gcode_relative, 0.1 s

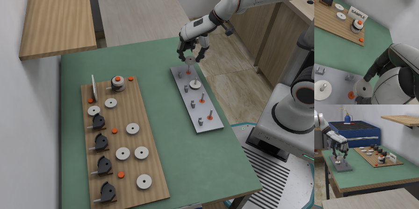R 85 -472 104, -1 0 -100, 45 -89 0, 24, tips 21 35 176, 22 97 178, 9 64 89, -14 61 80, -31 59 73. Base. Camera 889 -112 827, -53 -36 -77, -55 84 -1

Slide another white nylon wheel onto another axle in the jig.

G91 G1 X0.5 Y0.1 Z-4.4 A0.0 B0.0 C0.0 S8.8
